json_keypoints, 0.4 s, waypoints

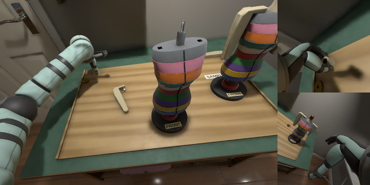R 422 -372 407, 17 2 -98, 98 8 17, 81, tips 13 -20 98, 18 98 99, 3 99 100. L 679 450 31, 0 0 -100, -72 -69 0, 28, tips 13 -17 105, 18 -57 106, 3 -58 105. Base. Head 18 31. Camera 245 28 442, 60 27 -75, 29 -95 -10
{"right": {"points": [401.2, -374.3, 525.2, 372.7, -376.6, 398.3, 471.4, -368.1, 415.9], "thumb": [12.8, -19.9, 98.3], "index": [17.9, 98.4, 98.8], "middle": [2.9, 98.8, 100.0]}, "left": {"points": [678.7, 449.8, 151.0, 661.5, 433.7, 30.9, 695.8, 466.7, 31.0], "thumb": [13.0, -17.4, 104.6], "index": [17.9, -57.4, 105.7], "middle": [3.5, -57.8, 105.2]}, "base": [0.0, 0.0, 0.000], "head": [0.316, 0.549]}

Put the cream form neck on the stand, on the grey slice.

{"right": {"points": [401.3, -374.7, 525.1, 372.8, -376.8, 398.2, 471.5, -368.3, 415.7], "thumb": [12.8, -20.0, 98.3], "index": [17.9, 98.6, 98.5], "middle": [3.0, 98.8, 100.0]}, "left": {"points": [678.8, 449.8, 150.9, 667.3, 439.2, 30.9, 690.0, 461.1, 30.9], "thumb": [12.9, -24.8, 102.8], "index": [18.0, -51.2, 103.9], "middle": [3.5, -55.7, 105.3]}, "base": [0.1, 0.1, 0.000], "head": [0.314, 0.549]}
